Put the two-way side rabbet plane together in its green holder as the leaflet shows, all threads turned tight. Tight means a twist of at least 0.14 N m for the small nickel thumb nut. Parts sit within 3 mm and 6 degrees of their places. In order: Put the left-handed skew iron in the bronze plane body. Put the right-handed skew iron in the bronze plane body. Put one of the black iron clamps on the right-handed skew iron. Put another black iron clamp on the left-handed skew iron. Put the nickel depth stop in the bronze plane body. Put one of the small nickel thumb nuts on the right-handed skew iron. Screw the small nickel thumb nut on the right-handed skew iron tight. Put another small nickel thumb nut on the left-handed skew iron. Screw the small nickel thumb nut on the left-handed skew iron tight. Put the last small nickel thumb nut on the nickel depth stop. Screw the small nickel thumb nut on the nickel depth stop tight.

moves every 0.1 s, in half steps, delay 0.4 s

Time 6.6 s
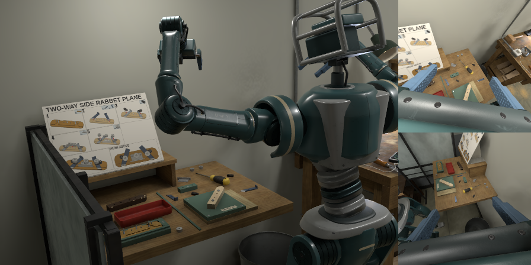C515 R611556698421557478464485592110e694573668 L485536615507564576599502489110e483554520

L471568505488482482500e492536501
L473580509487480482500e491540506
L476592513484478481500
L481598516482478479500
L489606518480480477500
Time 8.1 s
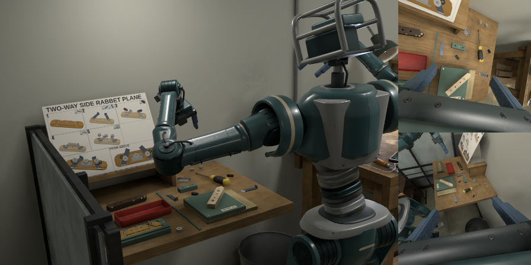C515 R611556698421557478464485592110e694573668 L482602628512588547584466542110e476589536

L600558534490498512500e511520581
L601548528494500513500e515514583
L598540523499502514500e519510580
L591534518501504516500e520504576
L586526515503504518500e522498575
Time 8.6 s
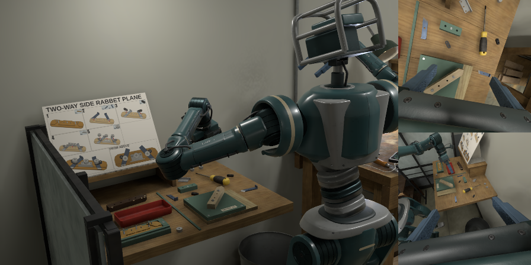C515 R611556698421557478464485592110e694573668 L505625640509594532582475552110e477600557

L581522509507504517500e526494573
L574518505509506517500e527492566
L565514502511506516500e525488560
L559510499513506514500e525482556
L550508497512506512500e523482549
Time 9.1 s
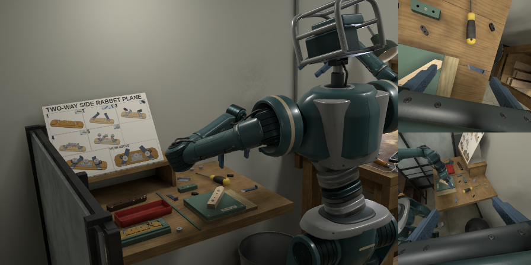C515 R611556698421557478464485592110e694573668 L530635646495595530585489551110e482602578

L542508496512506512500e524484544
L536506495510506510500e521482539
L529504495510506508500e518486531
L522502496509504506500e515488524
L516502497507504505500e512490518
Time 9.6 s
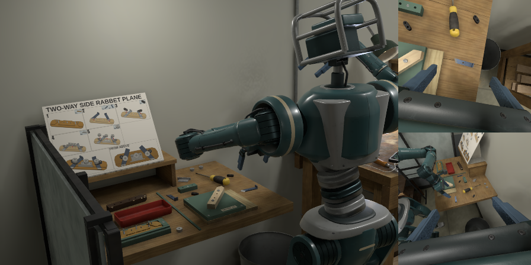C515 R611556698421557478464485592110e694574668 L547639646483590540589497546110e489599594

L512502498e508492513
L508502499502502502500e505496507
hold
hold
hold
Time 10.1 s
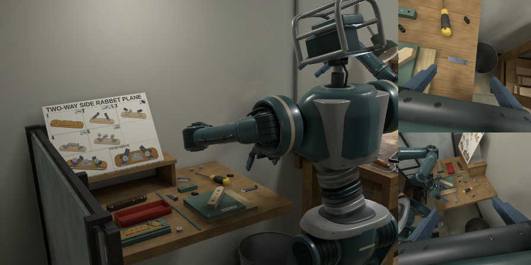C515 R611556698421557478464485592110e694574668 L555640645478585549591500541110e494595603

L499514504500500500460
L498532511500500500460
L499550514500498500460
L497558517500498500460
L499554514500500500460
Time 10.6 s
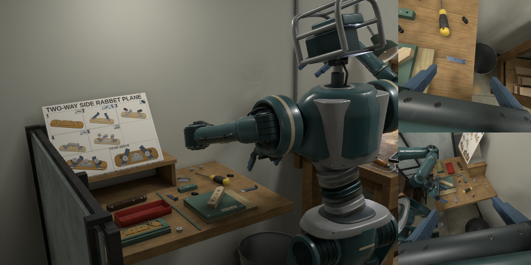C515 R611556698421557478464485592110e694573668 L556641645478584550591500540110e494595603

L498540513500500498460
L499522506500500498460
L500506502500500500460
L502500500500500500465
hold
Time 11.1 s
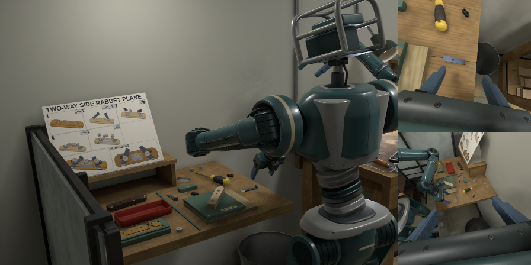C515 R611556698421557478464485592110e694573668 L555653649477584550591500541071e495600602

hold
hold
L491512518500500500497
L482524536
L478534545
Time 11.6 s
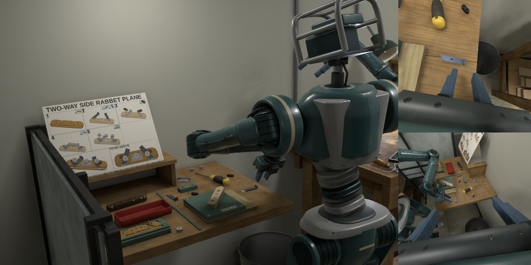C515 R611556698421557478464485592110e694573668 L555656650478584549591500541026e496602602

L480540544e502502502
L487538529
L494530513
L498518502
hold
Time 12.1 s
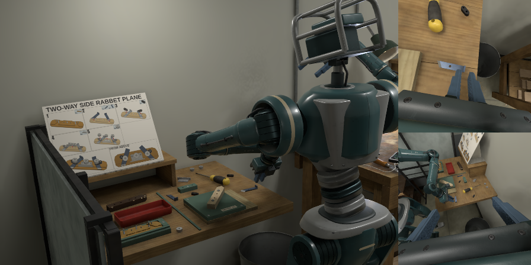C515 R611556698421557478464485592110e694573668 L552660656478584549591500541015e496602601

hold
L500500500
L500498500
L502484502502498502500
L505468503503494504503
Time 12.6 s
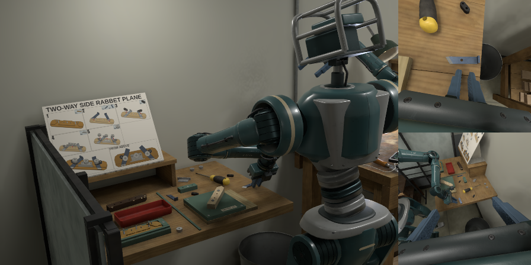C515 R611556698421557478464485592110e694573668 L550667660478584549591500541015e496604601

L518460509507484505500
L531458515514474508500e546490550
L534464516516472509500e556480559
L527472515514478508500e550476550
L514486510507488505500e529488527
L504496501502496502500e510494510
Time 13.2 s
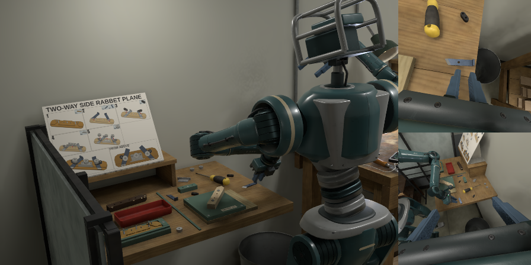C515 R611556698421557478464485592110e694573668 L553660661472581551587500549018e499603604

hold
hold
L487514517500500500497e498490502
L476526533e497480505
L469536540e496486503
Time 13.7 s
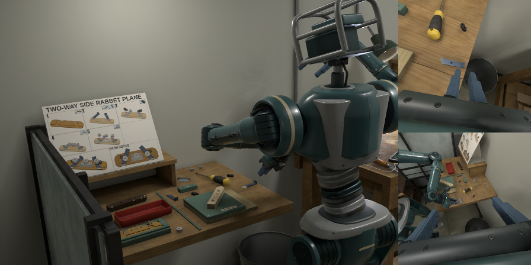C515 R611556698421557478464485592110e694574668 L557655663461575552580500560018e509599614

L470540538e500504498
L478540526
L492532512
L498518502500500500500
hold
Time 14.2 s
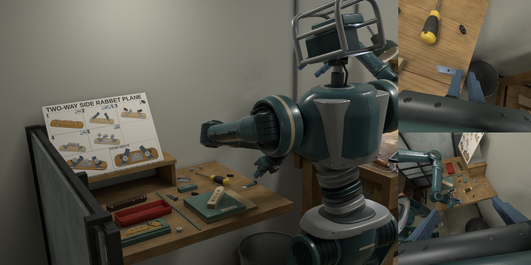C515 R611556698421557478464485592110e694573668 L552661670461575553580500560015e508596615

hold
hold
hold
L500500500500500500485
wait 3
L500486500
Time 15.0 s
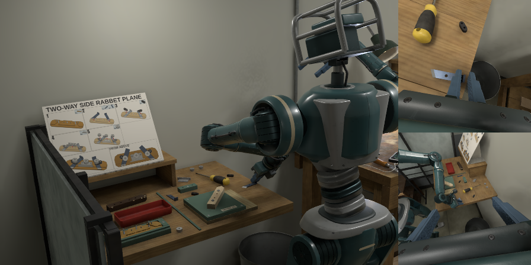C515 R611556698421557478464485592110e694573668 L550667673460576552580500560015e508599614

L500462500
L500438500
L500426500
L491424494500498500500
L474432480498494498500e470458489
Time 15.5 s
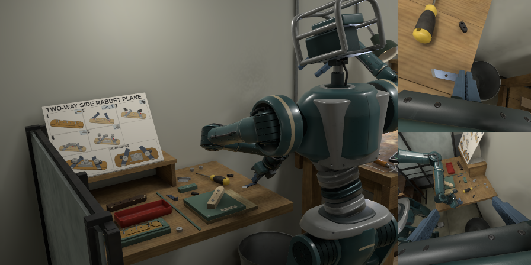C515 R611556698421557478464485592110e694573668 L550666672460576552580500560003e508599614

L452452462498490498500
L431480444497484496500
L416500432497482496500
L411508427497480496500
L409508425496480499500e439492422
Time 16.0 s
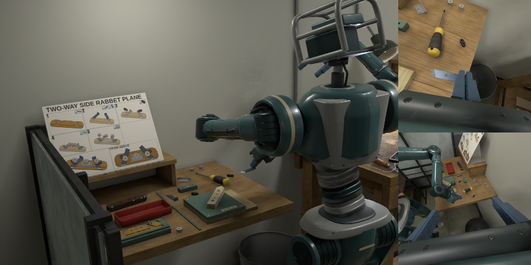C515 R611556698421557478464485592110e694574668 L548648671460576551579500562003e503589613

L411508425496480499500e444486419
L411508425498480498500e449490410
L409508427498480498500e454490403
L407506426498478498500e461488397
L409506425498478498500e468486394
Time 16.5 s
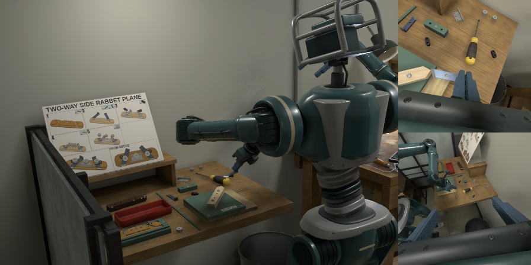C515 R611556698421557478464485592110e694573668 L527646653455579543568499573003e486587596

L413506427498480500500e476488393
L409506425498480500500e486484391
L409506425498480500500e494484389
L411506425500480502500e503484394
L411508425500480502500
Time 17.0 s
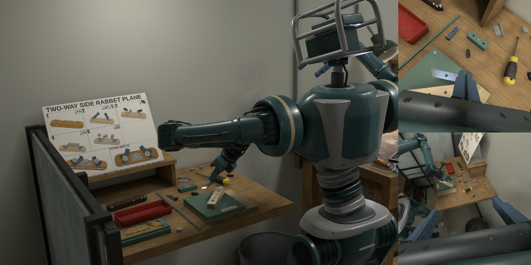C515 R611556698421557478464485592110e694573668 L502648633450580532553499585003e474584569

L411506427498480502500
L409506425498480502500
L409504427501480504500
L411506425501480504500
L411506425501480504500
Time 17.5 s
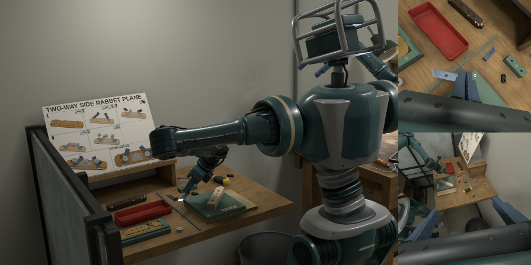C515 R611556698421557478464485592110e694574668 L478650612444580522536500593003e474580540

L411506425501480504500
L411506425501480504500
L414504431501482506500
L421504433501482506500e515498473
L442502452501486504500e509502482
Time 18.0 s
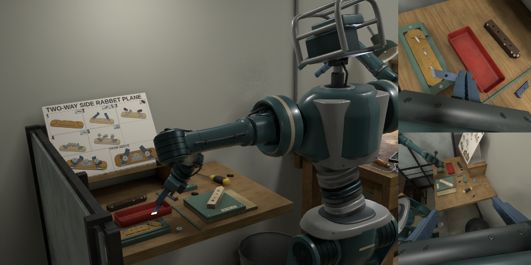C515 R611556698421557478464485592110e694574668 L454651592439578511518500598003e480576519

L473500476e503502493
hold
hold
L500500502
L494504501
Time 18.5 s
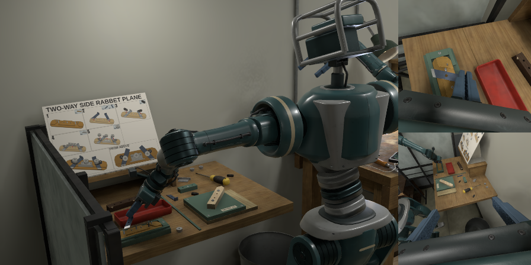C515 R611556698421557478464485592110e694574668 L433653574435576501502500600003e485574510

L486512499
L485518497500498502500
L491518498
L498516500
L500518500
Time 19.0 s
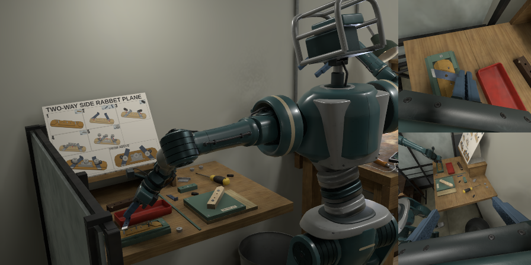C515 R611556698421557478464485592110e694574668 L432653574435576501501500600003e485574510

L500522500
L500522500
L500516500
L500508500
hold
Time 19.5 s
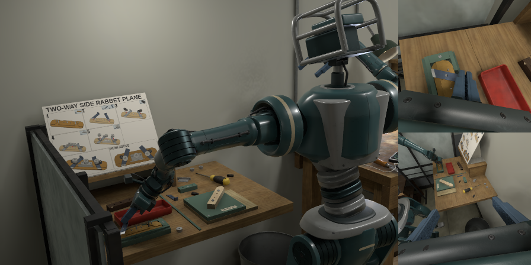C515 R611556698421557478464485592110e694574668 L429658573434575500500500600003e483575513

hold
L500486500
L500474500
L500464500
L502464500
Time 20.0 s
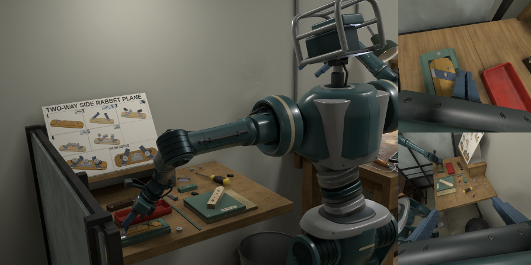C515 R611556698421557478464485592110e694573668 L429661573434575500500500600003e482575515

L513472502
L520484500
L514492501
hold
hold
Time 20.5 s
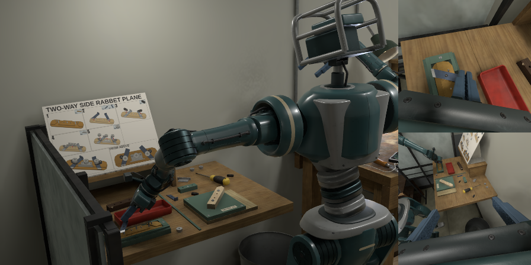C515 R611556698421557478464485592110e694574668 L430655573434575501501500600003e484574512

hold
L489508498497500496500
L481516497497500492500
L484520499
L492518499500500498500
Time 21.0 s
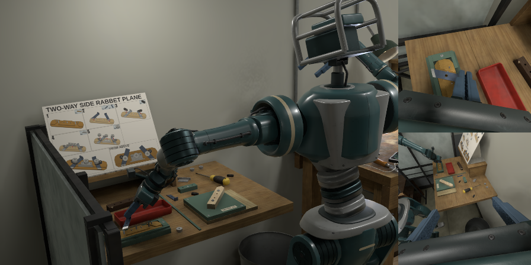C515 R611556698421557478464485592110e694574668 L432652573434575501500500600003e485574510

L498514498
L500514500
L500516500
L500518500
L500518500
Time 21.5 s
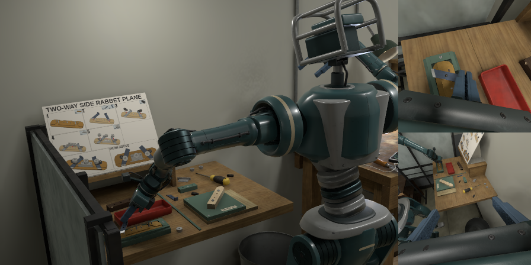C515 R611556698421557478464485592110e694574668 L429656573437577499500501600003e484574512

L500518500
L500510500
L500506500500500498500
hold
hold
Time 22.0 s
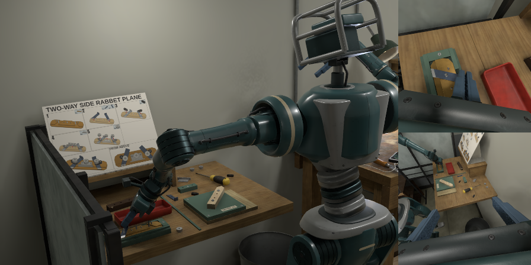C515 R611556698421557478464485592110e694574668 L429661573437577499500501600003e482575515

L502504500
L502502500
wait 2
L504502499
hold
L500504500
hold
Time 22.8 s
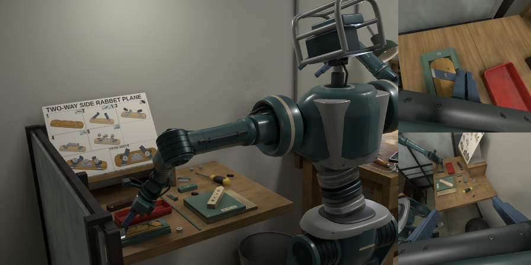C515 R611556698421557478464485592110e694574668 L429661573437577499500501600003e482575515

L498504500
L498506500
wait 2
L498492498
L498478498
L498464500
L502462500e510498480
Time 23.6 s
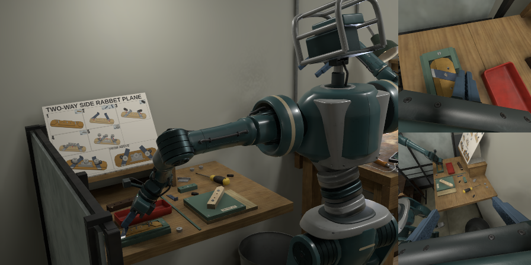C515 R612556698421557478464485592110e694573668 L429661573437577499500502600003e482575515

L512470500e511500482
L520484500e508500486
L516492501e503498493
Le500500498
hold
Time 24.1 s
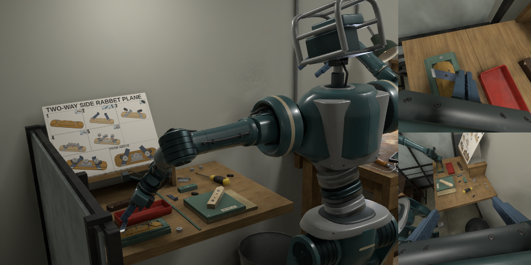C515 R611556698421557478464485592110e694574668 L429654573437578499500501600003e484574512

hold
L490510500501500506500
L480516500504500509500
L484518501
L494516501501500504500
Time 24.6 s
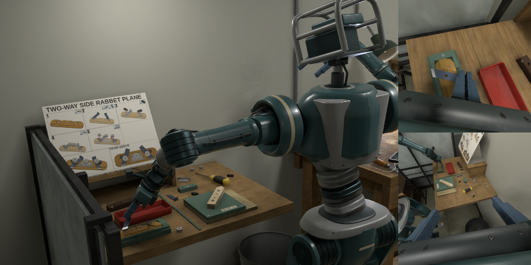C515 R611556698421557478464485592110e694573668 L432653573437578499500501600003e485574510

L500518500
L502520500
L500522500
L500520500
L500512500
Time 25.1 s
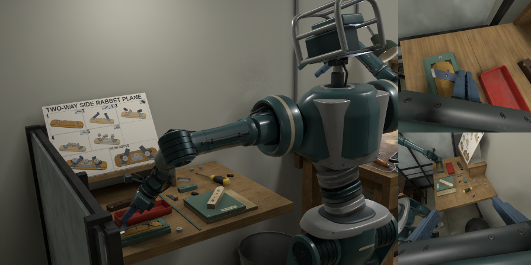C515 R611556698421557478464485592110e694573668 L429657573433574500500500600003e484575512

hold
hold
hold
L502506500
L502504500
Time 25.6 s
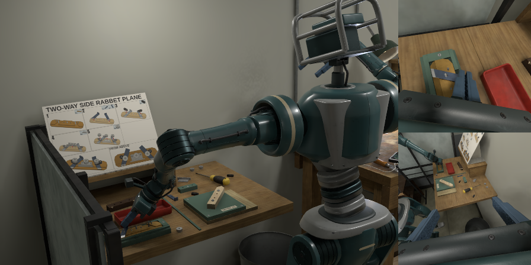C515 R612556698421557478464485592110e694573668 L429660573432574500500500600003e482575515

L504502499
hold
L502502500
L502502500
L500502500
hold
L498502500
hold
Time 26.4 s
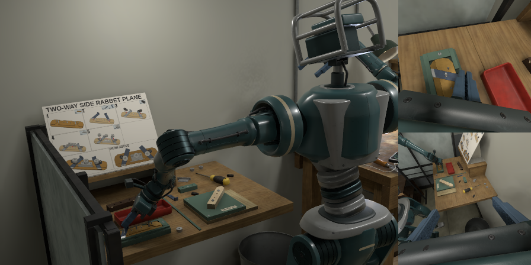C515 R611556698421557478464485592110e694574668 L429661573433574500500500600003e482575515

hold
hold
L500502500500500500510
hold
hold
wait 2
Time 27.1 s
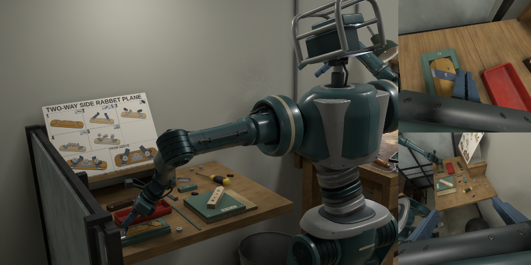C515 R611556698421557478464485592110e694573668 L429661573433574500500500600003e482575515

hold
L500482502500502498500
L501462506495506495505
L507460517490518490500
L513472528483530485500
L522486543476546478500
L528498554470558471500
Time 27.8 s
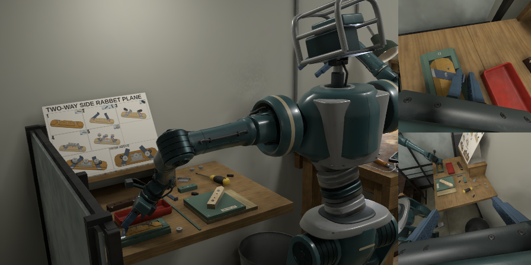C515 R611556698421557478464485592110e694573668 L429660573434575500500500600013e483575514

L533502559470568469500
L534502563472574469500
L534500561478576471500
L534500561485578472500
L536498561489580474500
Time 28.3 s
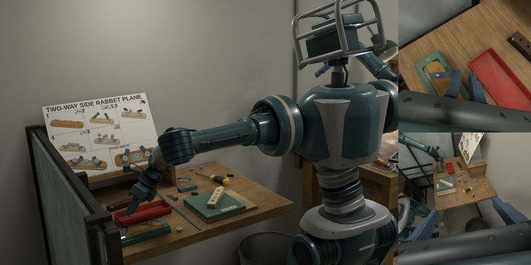C515 R611556698421557478464485592110e694573668 L434654582448585505534514593018e483574514

L536498562493580475500
L536498562500582476500
L536498561506582477500
L536496561512580479500e484504548
L536494561517580481500e487502551
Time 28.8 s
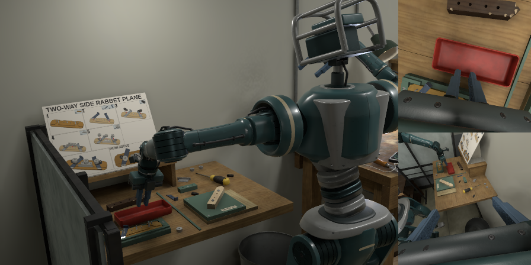C515 R611556698421557478464485592110e694573668 L443654598480597514588512545018e478576524

L534492563523580481500
L534496561527578483500
L536496561532576484500
L533498557534570486500
L524514542528552489500
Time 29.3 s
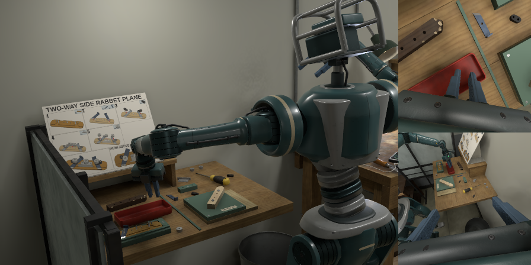C515 R611556698421557478464485592110e694573668 L452652615514596523596493473018e474578537

L515530524519530494500
L506524509
L500508502
L500500500500500500500
hold
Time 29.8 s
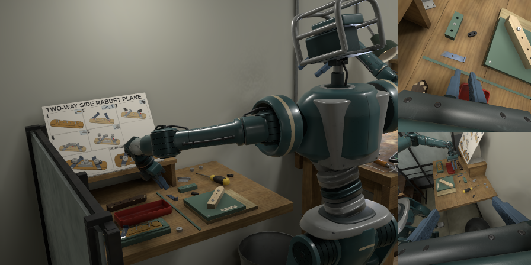C515 R611556698421557478464485592110e694573668 L460653630543585529560497420018e473583552

hold
L516512511500500500497
L532524520
L542536527500500502500
L540540527
L528536519
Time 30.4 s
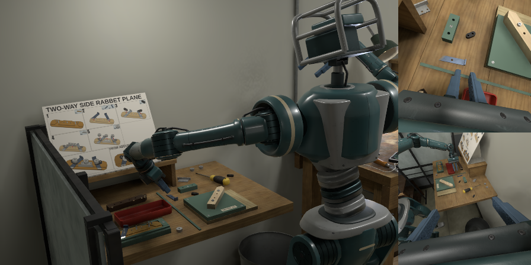C515 R611556698421557478464485592110e694574668 L461656631546584530556500417018e473585554

L511530506
L502518502
hold
hold
L500500500500500500485
